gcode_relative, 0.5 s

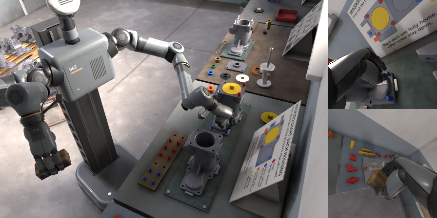R 520 -360 379, 0 -1 -100, 94 -34 0, 42, tips 16 15 124, 26 73 125, 6 73 124, -15 73 121. L 652 353 73, 2 11 -99, -79 -61 -9, 9, tips 17 -34 123, 25 -58 124, 6 -59 125, -14 -42 57. Base. Camera 1148 -450 1040, -56 48 -67, 70 71 -7

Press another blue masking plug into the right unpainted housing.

T1 G91 G1 X0.0 Y0.0 Z0.0 A0.0 B0.0 C0.0 S26.8
T2 G91 G1 X-81.3 Y-71.2 Z22.2 A0.7 B0.2 C-4.6 S19.9
T2 M100 (thumb) 0.0 1.4 0.9
T2 M100 (index) 0.4 -3.1 -0.1
T2 M100 (middle) 0.0 -1.7 -0.2
T2 M100 (ring) 0.0 1.5 8.7
